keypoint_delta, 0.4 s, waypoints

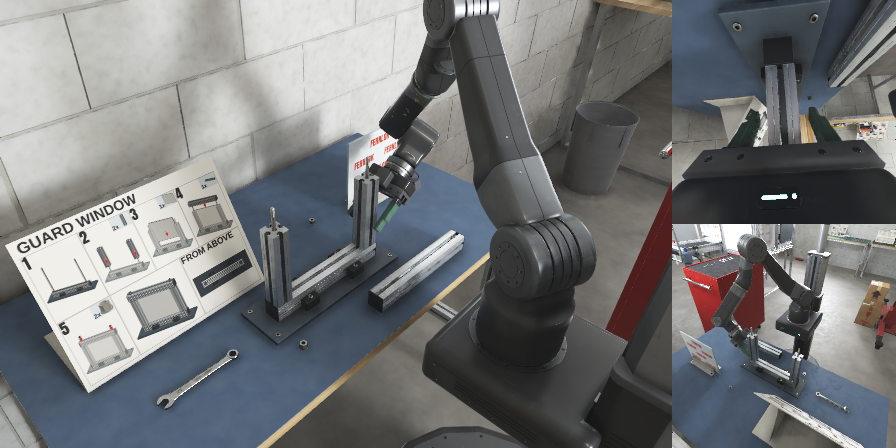R 72 728 988, -56 61 -57, 71 0 -70, 70. Base. Camera 1608, 0 60 80, 100 -1 0

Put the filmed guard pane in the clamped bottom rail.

R532461536502504503502503503 B500500500
